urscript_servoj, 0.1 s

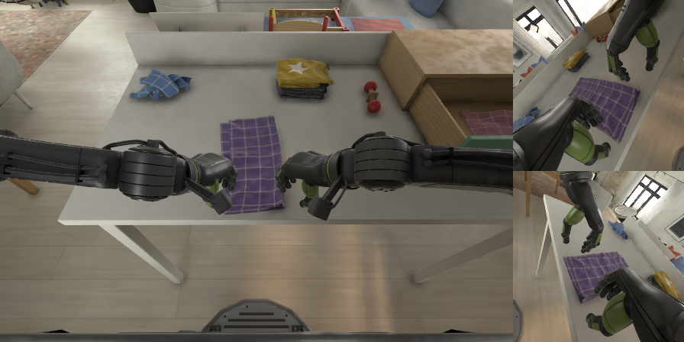R joints 78 53 -91 136 50 -59 49, 363 -83 921, 0 3 -100, 73 68 2, 38, tips 15 20 124, 21 74 125, 4 73 126, -13 74 122, -27 75 109. L joints 88 46 -104 137 42 -65 75, 366 76 917, -1 -4 -100, -88 48 0, 38, tips 15 -20 124, 21 -73 126, 4 -73 126, -13 -74 121, -27 -75 109. Torso joints 417. Base. Head 0 54. Camera 95 0 1376, 59 0 -81, 0 -100 0
servoj([1.3549, 0.9201, -1.5909, 2.3717, 0.8751, -1.0312, 0.8551]) # right
rq_move(154) # right
set_thumb([0.015, 0.020, 0.124]) # right
set_index([0.021, 0.074, 0.125]) # right
set_middle([0.004, 0.073, 0.126]) # right
set_ring([-0.013, 0.074, 0.122]) # right
set_little([-0.027, 0.075, 0.109]) # right
servoj([1.5426, 0.8038, -1.8152, 2.3930, 0.7361, -1.1369, 1.3171]) # left
rq_move(155) # left
set_thumb([0.015, -0.020, 0.124]) # left
set_index([0.021, -0.073, 0.126]) # left
set_middle([0.004, -0.073, 0.126]) # left
set_ring([-0.013, -0.074, 0.121]) # left
set_little([-0.027, -0.075, 0.109]) # left
set_torso([0.417])
set_base([0.000, 0.000, 0.0000])
set_head([-0.0005, 0.9415])

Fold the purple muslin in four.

servoj([1.3200, 0.8308, -1.5969, 2.3548, 0.7487, -1.1315, 1.0558]) # right
set_index([0.021, 0.073, 0.126]) # right
set_ring([-0.013, 0.073, 0.122]) # right
set_little([-0.027, 0.076, 0.109]) # right
servoj([1.5125, 0.7412, -1.8234, 2.3749, 0.6751, -1.2123, 1.4520]) # left
rq_move(154) # left
set_index([0.021, -0.072, 0.126]) # left
set_middle([0.004, -0.073, 0.125]) # left
set_little([-0.027, -0.076, 0.109]) # left
set_base([0.000, 0.000, -0.0001])
